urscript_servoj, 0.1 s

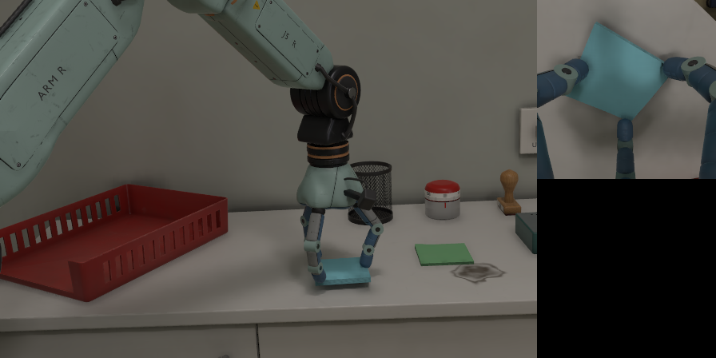R joints -4 31 88 0 50 -135, 528 36 31, 0 1 -100, -75 66 0, 77, tips 0 -47 146, 41 22 147, -42 22 146. Torso joints 177. Camera -207 -698 440, 62 74 -26, 75 -66 -7
servoj([-0.0641, 0.5414, 1.5388, -0.0078, 0.8713, -2.3497])
rq_move(116)
set_thumb([0.000, -0.047, 0.146])
set_index([0.041, 0.022, 0.147])
set_middle([-0.042, 0.022, 0.146])
set_torso([0.177])

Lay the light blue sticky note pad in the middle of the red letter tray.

servoj([-0.0646, 0.5198, 1.5297, -0.0089, 0.9033, -2.3492])
rq_move(143)
set_thumb([0.000, -0.042, 0.145])
set_index([0.028, 0.016, 0.144])
set_middle([-0.030, 0.017, 0.144])
